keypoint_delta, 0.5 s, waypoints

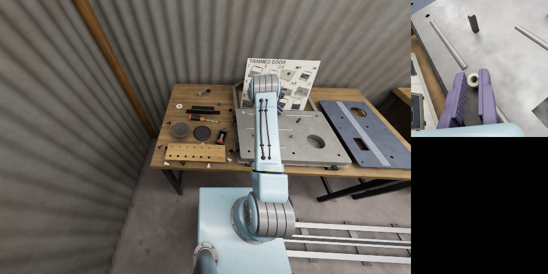R 440 580 584, 77 42 -49, -53 0 -84, 17. Base. Head 0 55. Camera 664, 0 82 57, 100 0 0

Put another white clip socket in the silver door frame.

R500508500505500509495500491
